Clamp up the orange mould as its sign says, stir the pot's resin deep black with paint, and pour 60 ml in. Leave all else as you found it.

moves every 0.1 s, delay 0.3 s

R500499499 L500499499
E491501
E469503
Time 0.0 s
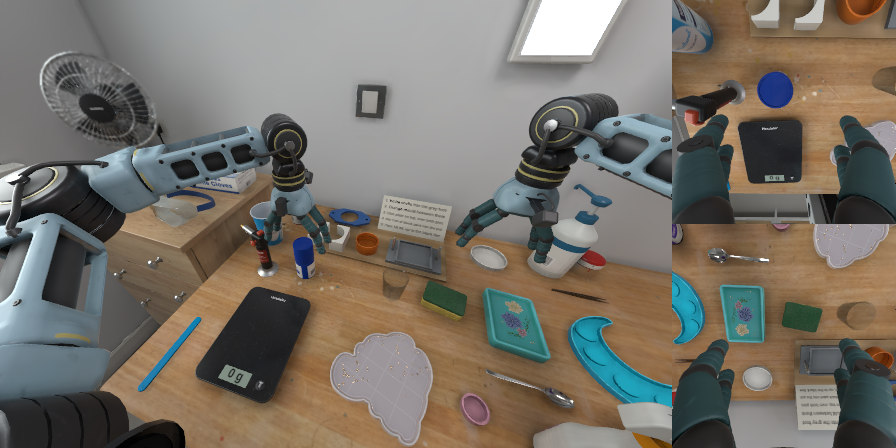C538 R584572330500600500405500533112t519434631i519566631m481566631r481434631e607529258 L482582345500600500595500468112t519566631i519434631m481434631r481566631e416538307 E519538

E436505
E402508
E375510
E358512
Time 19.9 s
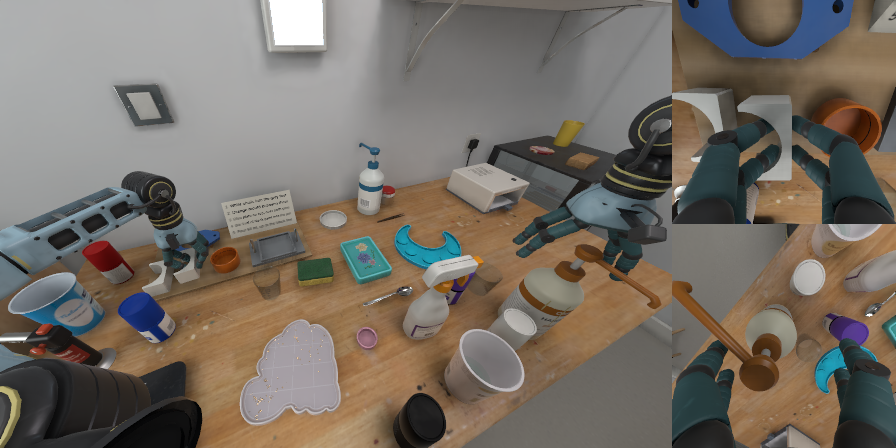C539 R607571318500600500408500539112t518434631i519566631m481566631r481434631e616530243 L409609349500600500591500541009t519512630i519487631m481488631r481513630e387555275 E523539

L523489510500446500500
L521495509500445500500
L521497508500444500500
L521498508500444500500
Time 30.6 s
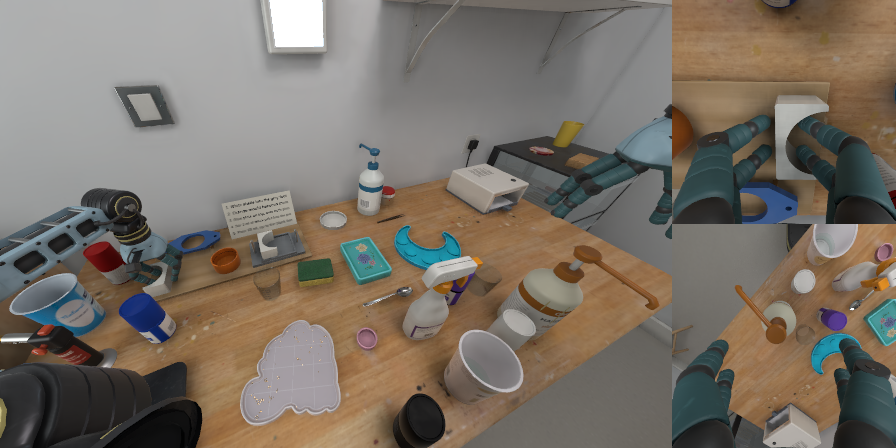C539 R609548318500600500408500539112t518434631i519566631m481566631r481434631e609521247 L391617342500600500407500462026t519521631i519479631m481479631r481521631e385559266 E523539

Lt500495500i500505500m500505500
Lt500500499i500501500m500501500r500495500
Lt500492496i500512495m500511495r500489495
Lt500484492i500523488m500523488r500477488
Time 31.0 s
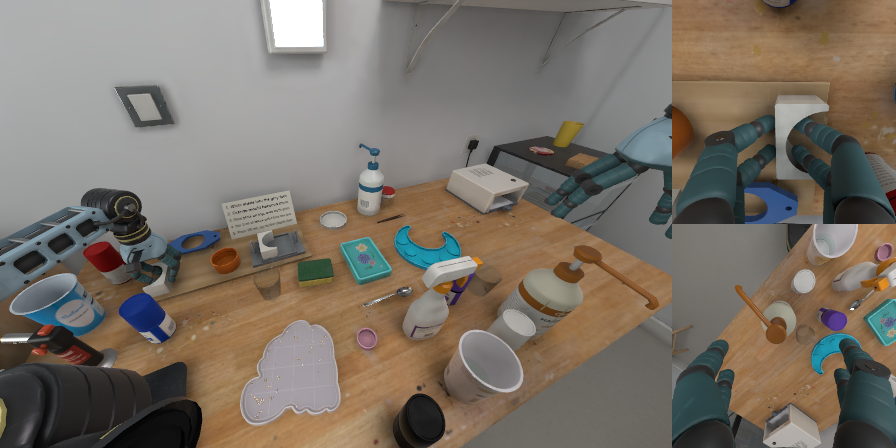C539 R609548318500600500408500539112t518434631i519566631m481566631r481434631e609521247 L391617342500600500408500462014t519515631i519485631m481485631r481516631e385559266 E523539

Lt500478489i500532481m500531481r500470481
L501497499t500480490i500530482m500530482r500471483
L501491499
L502482499
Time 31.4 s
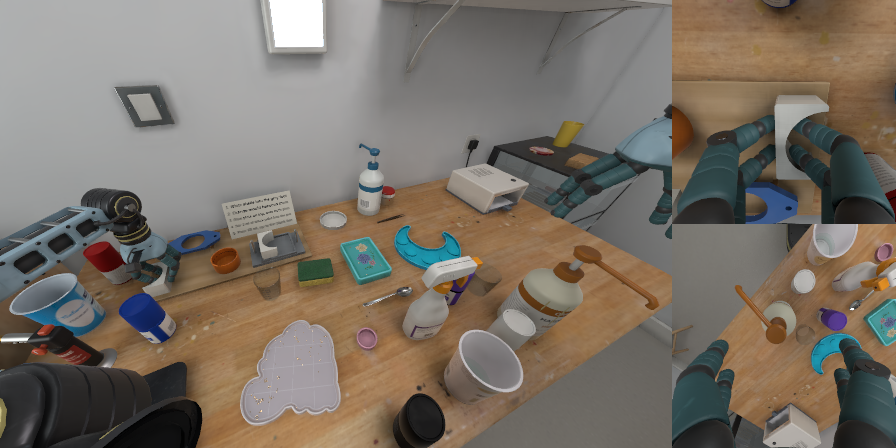C539 R609548318500600500408500539112t518434631i519566631m481566631r481434631e609521247 L391617342500600500408500462010t518513630i519486631m481487631r481513631e385559266 E523539

L506469501
L514459505e502499510
L529459512
L543466518500499500500
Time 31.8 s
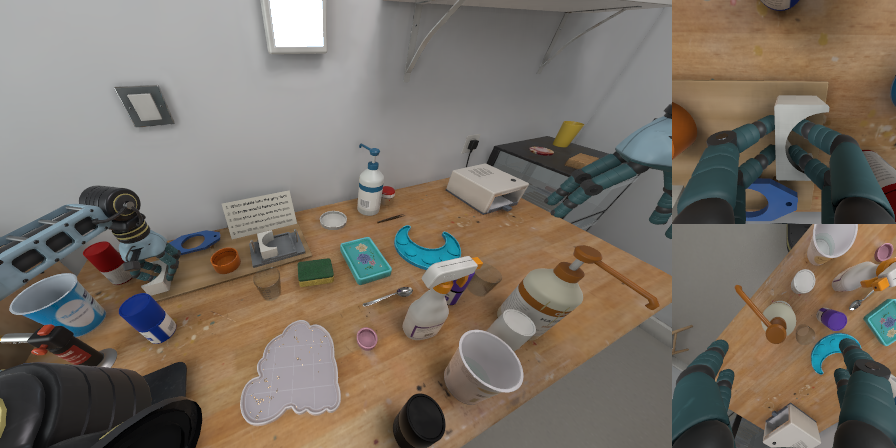C539 R609548318500600500408500539112t518434631i519566631m481566631r481434631e609521247 L391614342500600500408500462009t518512630i519487630m481487630r481512630e385559266 E523539

L554479522
L559489524
L562495525
L562498525
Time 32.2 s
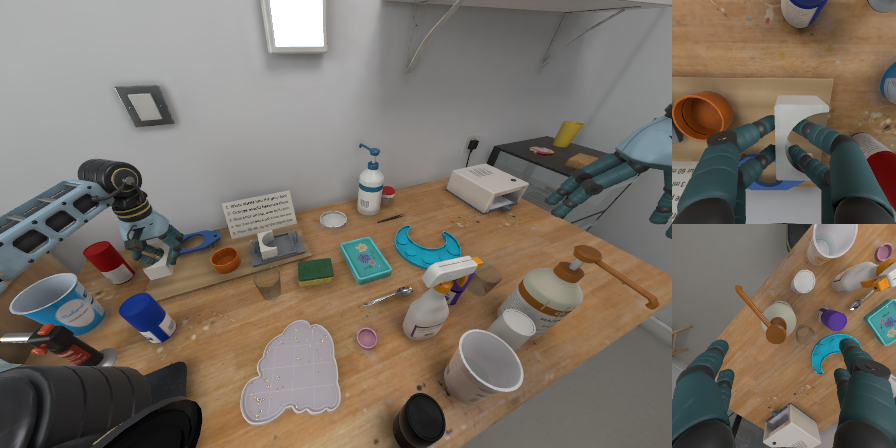C539 R609547318500600500408500539112t518434631i519566631m481566631r481434631e609521247 L399601346500600500408500462009t518512630i519487630m481487630r481512630e386558272 E523539

L562499525501500499500
L562499525
R501500498 L562499525
L562499526e536485542
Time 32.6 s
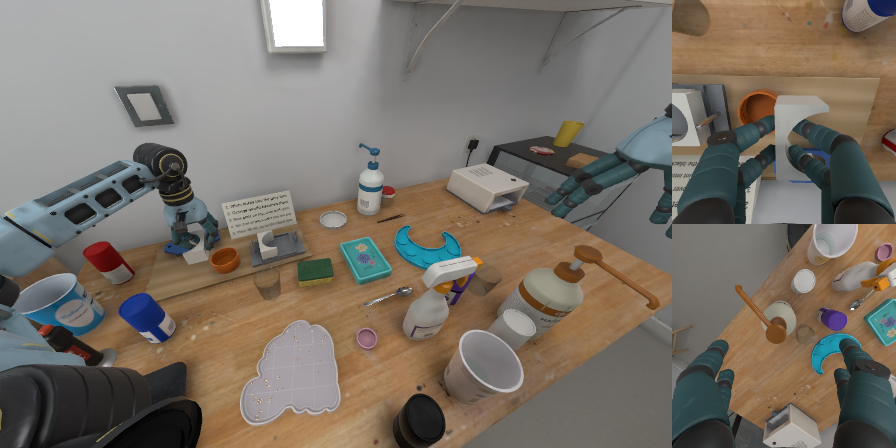C539 R609547318500600500408500539112t518434631i519566631m481566631r481434631e609521247 L420599355499600499408499461009t518512630i519487630m481487630r481512630e391553285 E523539

L562499526e539484539
L561499525e543487538
L556501523e543490533
L550505520e541495528
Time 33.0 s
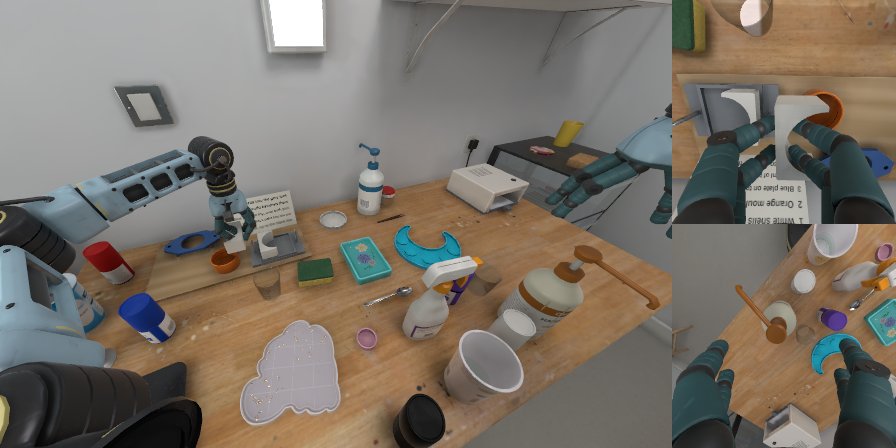C539 R609548318500600500408500539112t518434631i519566631m481566631r481434631e609521246 L441599364500600500408500461009t518512630i519487630m481487630r481512630e401548299 E523539

L538512516t501482491
L527520511
L514526506
L506527502
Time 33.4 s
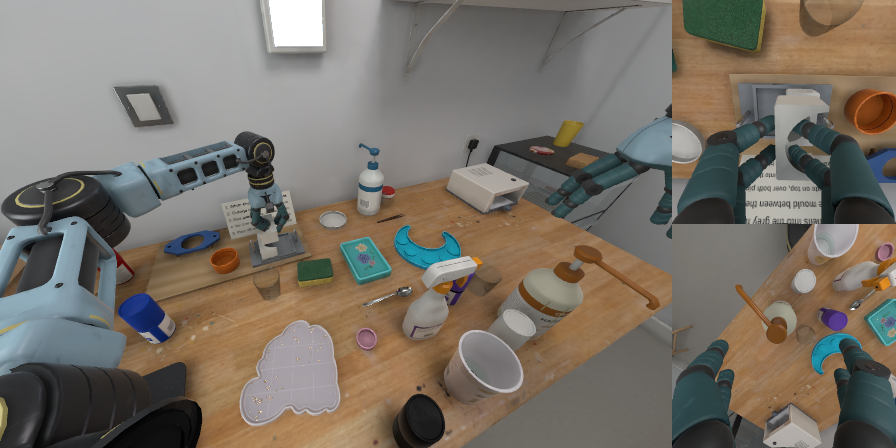C539 R609548318500600500408500539112t518434631i519566631m481566631r481434631e609521246 L461599373500600500408499461009t518512630i519487630m481487630r481512630e415544311 E523539

L501521500
L500514499
hold
L500502499
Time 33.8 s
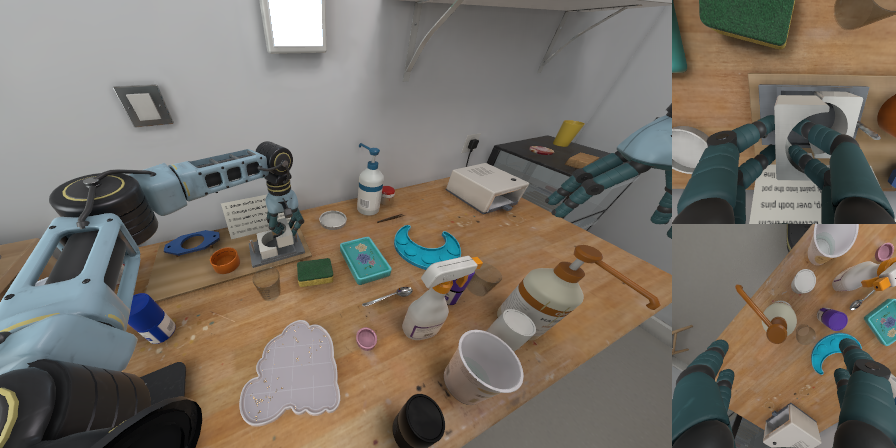C539 R609548317500600500408500539112t518434631i519566631m481566631r481434631e609521246 L468607376500600500408500461009t518512630i519487630m481487630r481512630e421546315 E523539

hold
hold
hold
hold
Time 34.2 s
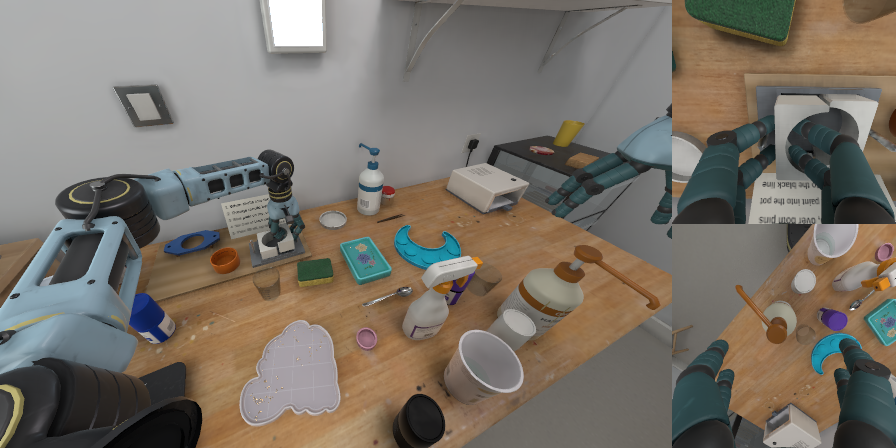C539 R609547317500600500408500539112t518434631i519566631m481566631r481434631e609521246 L468611376500600500408500461009t518512630i519487630m481487630r481512630e421547315 E523539

L497500498500501500500
L495501497
L495502497t501482492i499530483m499530482
L497503498
L499504498
L500505499
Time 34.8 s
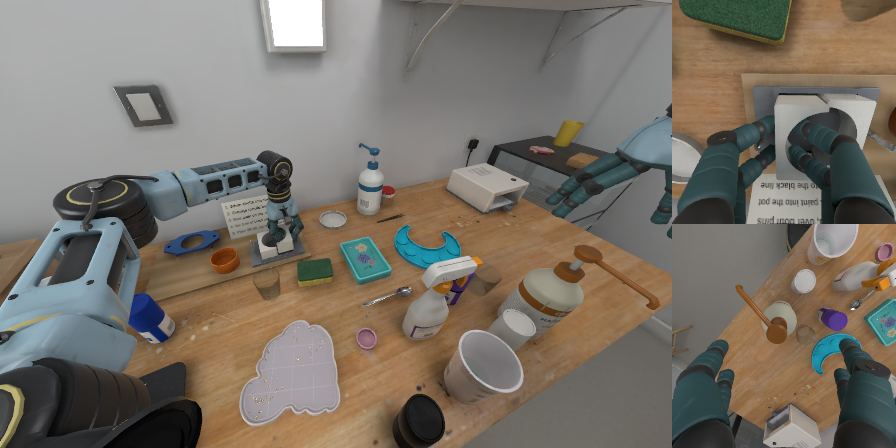C539 R609548317500600500408500539112t518434631i519566631m481566631r481434631e609521246 L467611376500600500408500462009t518512630i519487630m481487630r481512630e421548315 E523539

L500504499
L499503500
L500502499
L500501498
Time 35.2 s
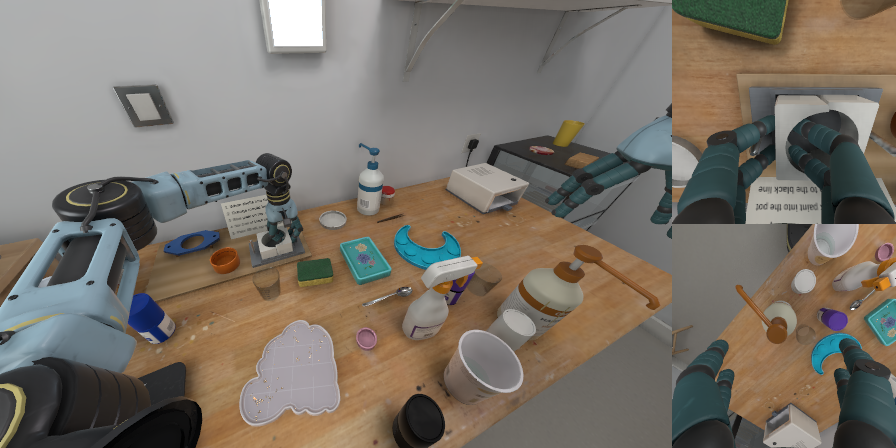C539 R609548317500600500408500539112t518434631i519566631m481566631r481434631e609521246 L466613375500600500407500462009t518512630i519487630m481487630r481512630e420548314 E523539

L500501498
L500500499
L500500499
L501500499
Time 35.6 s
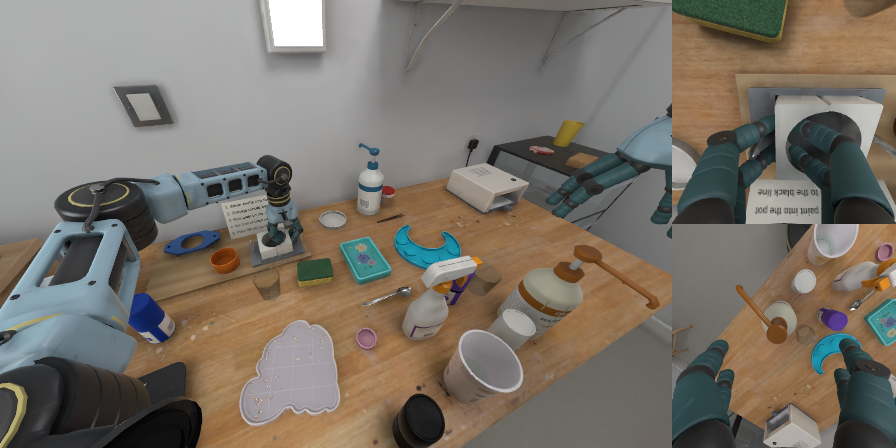C539 R609548317500600500408500539112t518434631i519566631m481566631r481434631e609521246 L466614375500600500407500462009t518512630i519487630m481487630r481512630e420549314 E523539

L501501499
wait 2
Lt500491497i499516493m499516493r499485493
Lt500500501i500499500m500499500r500499500
Lt500502500i500498500m500498500r500502500
Lt500504500i500496500m500496500r500504500
hold
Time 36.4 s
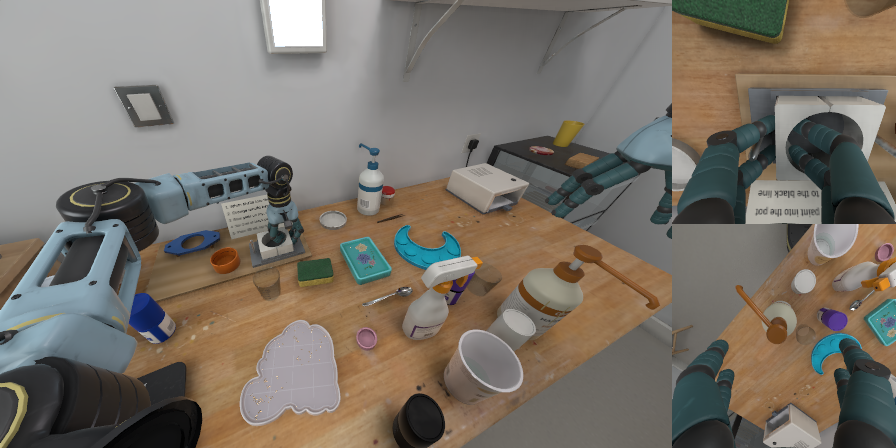C539 R609548318500600500408500539112t518434631i519566631m481566631r481434631e609521247 L467614376500600500408500462010t518513630i519487631m481487631r481513630e420549315 E523539

hold
L500499499r500502500
Lt500501500i500499500m500499500r500502500
L500495499t500502500i500499500m500498500
